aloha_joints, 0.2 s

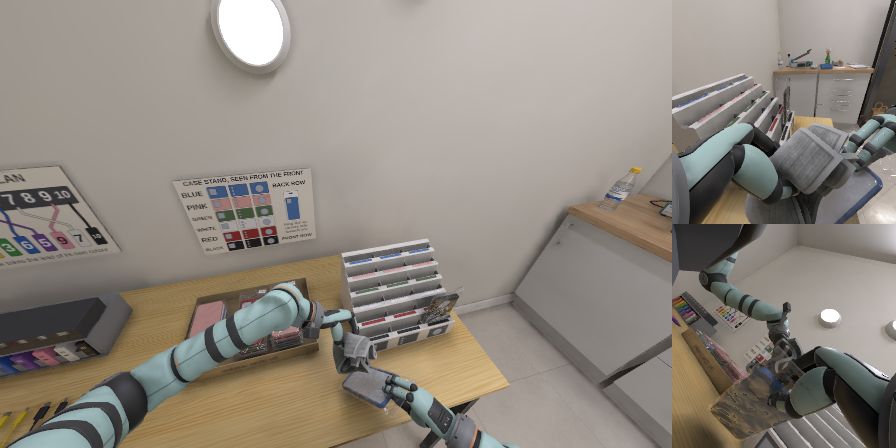R joints 23 63 -79 124 -89 -37 147, 301 -82 124, 46 63 -62, 39 49 78, 6, tips 13 30 104, 20 49 105, 6 48 106. L joints 32 34 -42 110 84 -65 48, 372 -6 153, -40 -51 -76, -80 60 2, 10, tips 8 -19 104, 18 -41 105, 3 -43 107. Torso joints 327. Base. Head 6 32. Camera 107 8 675, 82 9 -57, 11 -99 -1
[0.553, 0.594, -0.727, 1.922, 1.467, -1.140, 0.840, 0.13, 0.008, -0.019, 0.104, 0.018, -0.041, 0.105, 0.003, -0.043, 0.107, 0.397, 1.094, -1.372, 2.156, -1.557, -0.648, 2.564, 0.07, 0.013, 0.030, 0.104, 0.020, 0.049, 0.105, 0.006, 0.048, 0.106, 0.327, 0.000, 0.000, 0.000, 0.106, 0.557]

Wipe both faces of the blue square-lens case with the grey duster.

[0.552, 0.586, -0.732, 1.922, 1.454, -1.137, 0.850, 0.00, 0.017, -0.058, 0.088, 0.014, -0.018, 0.092, 0.005, -0.026, 0.097, 0.393, 1.078, -1.384, 2.123, -1.597, -0.668, 2.600, 0.00, 0.015, 0.049, 0.096, 0.018, 0.040, 0.102, 0.004, 0.037, 0.100, 0.327, 0.000, 0.000, 0.000, 0.106, 0.559]
